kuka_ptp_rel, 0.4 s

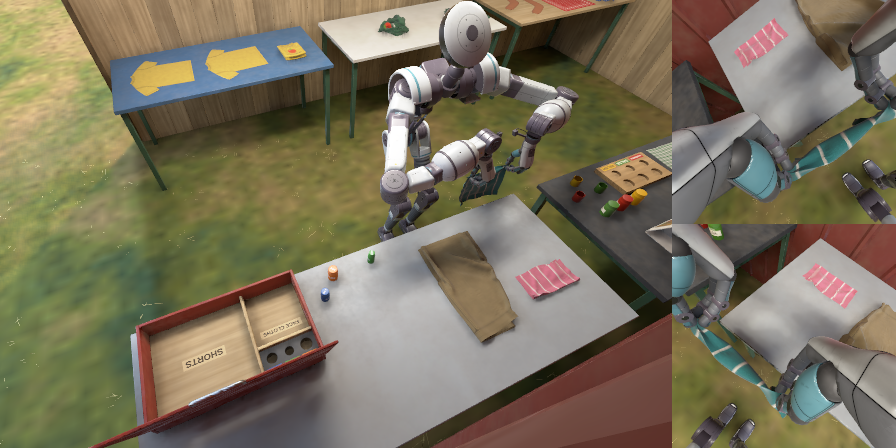R joints 94 35 -74 134 76 -97 86, 419 16 194, -55 1 -84, 82 18 -54, 0, tips 22 52 151, 31 70 154, 6 66 152. L joints 75 65 -51 139 79 -102 65, 421 227 195, -55 2 -83, -83 3 55, 0, tips 22 -51 151, 30 -70 153, 6 -70 152. Torso joints 469. Base. Camera 1280 -1078 1369, -57 25 -78, 39 92 0

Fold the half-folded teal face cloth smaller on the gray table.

R: PTP_REL {A1 -1.80, A2 0.34, A3 -1.40, A4 -0.61, A5 -2.80, A6 1.18, A7 -1.05}
L: PTP_REL {A1 -2.26, A2 0.05, A3 -1.27, A4 -0.58, A5 -3.03, A6 1.76, A7 -0.82}
